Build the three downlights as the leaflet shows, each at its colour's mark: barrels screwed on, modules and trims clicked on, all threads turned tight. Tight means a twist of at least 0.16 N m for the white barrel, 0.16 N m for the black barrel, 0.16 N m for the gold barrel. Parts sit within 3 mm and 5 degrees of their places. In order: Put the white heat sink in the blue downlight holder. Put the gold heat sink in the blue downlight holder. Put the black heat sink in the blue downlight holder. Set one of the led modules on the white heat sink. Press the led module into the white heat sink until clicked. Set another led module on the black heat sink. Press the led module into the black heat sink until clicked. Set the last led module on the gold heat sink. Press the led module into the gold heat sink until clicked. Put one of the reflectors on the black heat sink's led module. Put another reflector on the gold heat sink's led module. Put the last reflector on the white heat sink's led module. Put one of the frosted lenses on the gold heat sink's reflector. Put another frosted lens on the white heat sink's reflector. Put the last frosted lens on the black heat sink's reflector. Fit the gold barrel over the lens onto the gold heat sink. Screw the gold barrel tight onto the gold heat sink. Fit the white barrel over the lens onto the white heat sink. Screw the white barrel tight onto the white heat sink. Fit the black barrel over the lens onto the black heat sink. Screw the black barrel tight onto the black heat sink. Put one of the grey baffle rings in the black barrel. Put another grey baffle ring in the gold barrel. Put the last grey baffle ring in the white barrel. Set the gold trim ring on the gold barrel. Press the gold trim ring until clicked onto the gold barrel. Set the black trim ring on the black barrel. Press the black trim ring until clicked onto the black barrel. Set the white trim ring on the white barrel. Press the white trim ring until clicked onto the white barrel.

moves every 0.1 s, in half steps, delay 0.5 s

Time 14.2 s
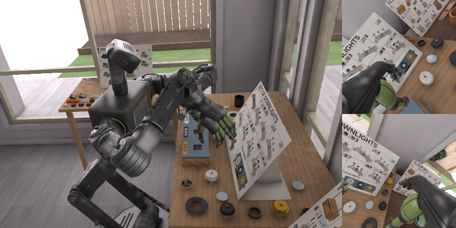C532 R525647453500600500596500473096t515488623i521606624m504606625r487607622l472604602e461628402 L525699491500600501411499547056t515488624i524418625m506418625r490460566l479461560e533651574

L501508502
hold
hold
hold
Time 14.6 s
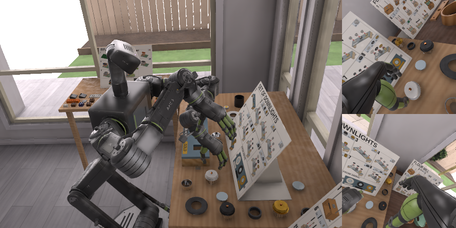C532 R525647453500600500596500473096t515488623i521606624m504606625r487607622l472604602e461628402 L526712479500600501412500548056t515488624i524418625m506418625r490460566l479461560e533660563

hold
L500496506
L500494506
hold
hold
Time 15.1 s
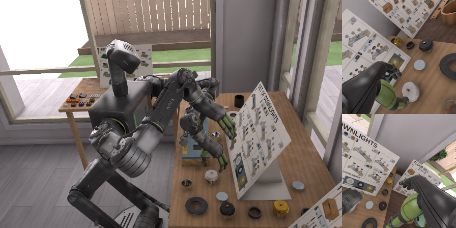C532 R525647453500600500596500473096t515488623i521606624m504606625r487607622l472604602e461628402 L526714479500600500412500548056t515488624i524418625m506418625r490460566l479461560e533661563

L497500503
L491508502
L487518503
L490534504
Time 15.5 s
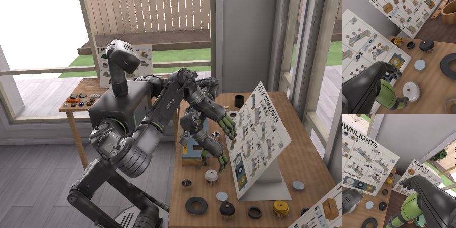C532 R525647453500600500596500473096t515488623i521606624m504606625r487607622l472604602e461628402 L526713480500600500412500548056t515488624i524418625m506418625r490460566l479461560e533661563

L494544502t500494500i500505500m500505500
L498540501
L498528501t500494500i500505500m500505500
L500514503t500496500i500505500m500505500
Lt500501500i500505500m500505500
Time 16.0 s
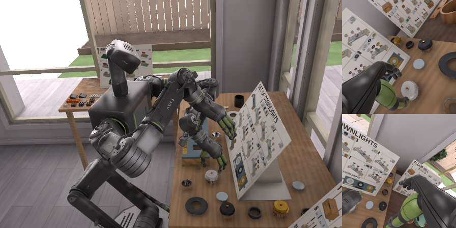C532 R525647453500600500596500473096t515488623i521606624m504606625r487607622l472604602e461628402 L524716480500600500412500548056t515488624i524418625m506418625r490460566l479461560e533664563

Lt500497500i500501500m500501500r500500499
Lt500489499i499503500m500504499r500500497l500500498
Lt501482497i499505499m500506498l501500497
Lt501482497i499507499m500507498r500500497
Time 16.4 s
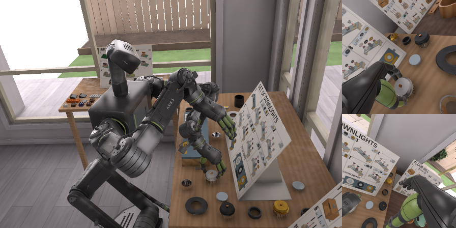C532 R525647453500600500596500473096t515488623i521606624m504606625r487607622l472604602e461628402 L524724480500600500412500548046t515483624i524423625m506422625r490460566l479461560e533668563

Lt501481496i499509498m500510497r500500497l501499497
Rr500499500
Ri501500500m501500500r500480501l501492504 Lr500500497l500500498
Ri502500500m502500500r501448487l503463506 Lr500500497l500500498
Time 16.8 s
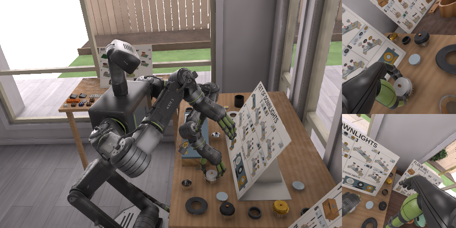C532 R525647453500600500596500473096t515488623i521606624m504606625r487607622l472604602e461628402 L524724480500600500412500548044t515483625i524424626m506423625r490460564l479461558e533668563

Ri502500500r502437457l507439486
Rr502458447l506446460 Lr500499497l500499498
Rr502486461l505473456
Rr501499487l501496474
Rr500500498l500500491 Lr499499499l500499499
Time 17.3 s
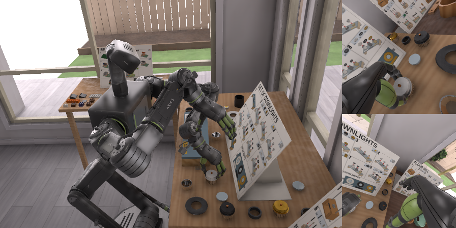C532 R525647453500600500596500473096t515488623i522606624m504606625r487594623l472599605e461628402 L524724480500600500412500548044t515482624i524425625m506423625r491460560l479460555e533668563

R500500500t500505501i501492501m500494500r500500497l500501494 L497498503
R508508488t500512501i501485501m500488500 L497486503
R519520473500496500500t500512501i500486501m500488500 L498470504r500499499l500500499
R536536453500490500500t500513500i500489500m500488500e487530479 L501450510500502500500e504468510
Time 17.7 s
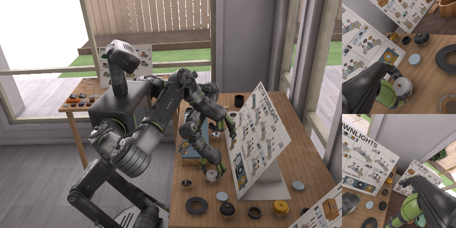C532 R525647453500600500596500473096t515488623i523606624m506606625r490540570l479538567e461628402 L524724480500600500412500548044t515482624i524425625m506423625r491459557l479459552e533668563

R551552437500484500500t500512500i500490500m500488500 L501436520500504500500e504460520
R566564433500478500500t500506500i500496500m500489500 L504434536500506500500e507458544
R577572436502474499500t500506500i500496500m500495500 L506442556498508501500
R577568449500474497500t500504500 L509450577500510500500
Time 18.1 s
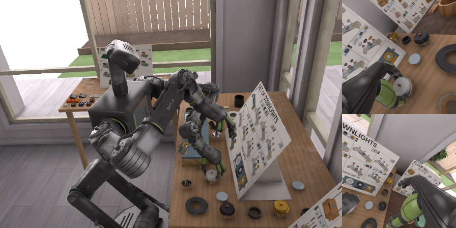C532 R527649451500600500596500473085t515496624i524594626m506598625r490540567l479539560e460630401 L524722480500600500412500548043t515482624i524424625m506423625r490458557l478458552e533667563

R573560466499474498500t500516499i499492499m500495499r500500498l500500498 L513458595500512500500
R575558486499472498500t500505500i500498500m500496500r500500499l500499500e517520507 L513468610500516500500e478484633
R581560502500472497500t500498500i500501500m501500500l500500501e551528525 L514476620501518502500e461488647
R587568506500470497500r500500501e565542536 L515484624501520502500e442496656
